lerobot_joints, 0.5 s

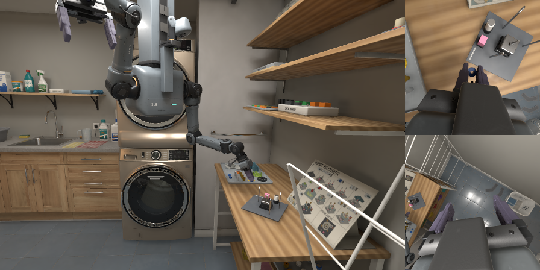R joints 152 -2 114 79 75 40 -165, 508 -500 1645, 43 0 -90, 0 -100 0, 94. L joints -12 9 7 104 3 -66 22, 449 389 1012, 42 22 -88, 45 -89 0, 21. Torso joints 779. Base. Camera 1111 -683 1515, -71 68 -19, 69 72 3
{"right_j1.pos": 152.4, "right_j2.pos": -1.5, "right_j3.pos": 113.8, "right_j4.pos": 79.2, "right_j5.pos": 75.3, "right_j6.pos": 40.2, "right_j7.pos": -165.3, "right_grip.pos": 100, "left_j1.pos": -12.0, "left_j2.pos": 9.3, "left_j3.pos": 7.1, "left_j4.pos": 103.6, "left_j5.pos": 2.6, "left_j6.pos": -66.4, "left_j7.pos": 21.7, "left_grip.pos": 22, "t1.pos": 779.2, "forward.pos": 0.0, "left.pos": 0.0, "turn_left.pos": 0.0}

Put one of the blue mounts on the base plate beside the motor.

{"right_j1.pos": 152.4, "right_j2.pos": -1.5, "right_j3.pos": 113.9, "right_j4.pos": 79.2, "right_j5.pos": 75.4, "right_j6.pos": 40.3, "right_j7.pos": -165.2, "right_grip.pos": 100, "left_j1.pos": 0.3, "left_j2.pos": 9.6, "left_j3.pos": 2.1, "left_j4.pos": 94.2, "left_j5.pos": 0.8, "left_j6.pos": -67.3, "left_j7.pos": 19.8, "left_grip.pos": 0, "t1.pos": 779.3, "forward.pos": 0.2, "left.pos": 0.1, "turn_left.pos": 0.0}
